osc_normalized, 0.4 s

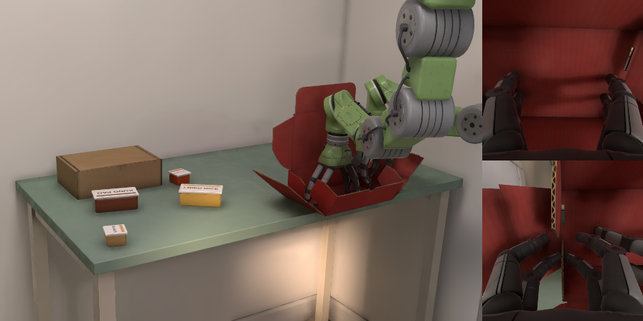R 513 -124 46, 1 0 -100, -2 100 0, 40, tips 18 -28 146, 18 28 147, -18 6 145, -18 -8 146. L 510 20 14, 0 0 -100, -1 100 0, 126, tips 18 75 147, 18 -75 146, -18 -75 147, -18 74 146. Base. Camera -756 1195 634, 79 -54 -30, -55 -83 3

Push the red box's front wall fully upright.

[0.002, -0.001, -0.002, 0.000, 0.000, 0.000, 0.37, 0.000, 0.000, 0.000, 0.000, 0.000, 0.000, 0.000, 0.000, 0.000, 0.000, 0.000, 0.000, -0.005, 0.009, 0.075, 0.000, 0.000, 0.000, -0.85, 0.005, -0.008, -0.002, 0.000, 0.008, -0.002, 0.000, 0.000, -0.006, 0.000, 0.000, 0.000, 0.000, 0.000, 0.000]
